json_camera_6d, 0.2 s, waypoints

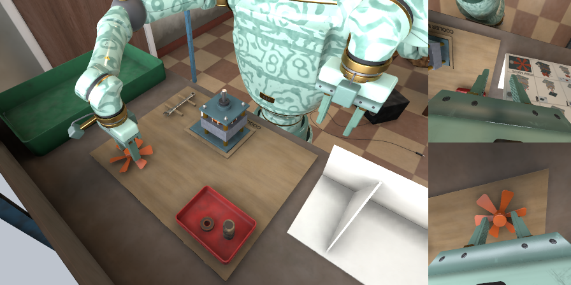R -230 22 670, 3 65 76, -76 -48 44, 48. L 245 -40 502, 3 65 76, 76 48 -44, 46. Base. Camera 1375, -3 -65 -76
{"right": {"position": [-0.230, 0.022, 0.670], "rotation": [-0.646, 0.594, -0.479, -0.762, -0.477, 0.437], "gripper": 0.048}, "left": {"position": [0.245, -0.040, 0.502], "rotation": [0.646, -0.595, 0.478, 0.763, 0.476, -0.439], "gripper": 0.046}, "base": [0.000, 0.000, 0.000]}

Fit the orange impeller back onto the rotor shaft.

{"right": {"position": [-0.230, 0.021, 0.671], "rotation": [-0.647, 0.594, -0.479, -0.762, -0.477, 0.437], "gripper": 0.008}, "left": {"position": [0.245, -0.040, 0.502], "rotation": [0.646, -0.595, 0.478, 0.763, 0.476, -0.439], "gripper": 0.046}, "base": [0.000, 0.000, 0.000]}
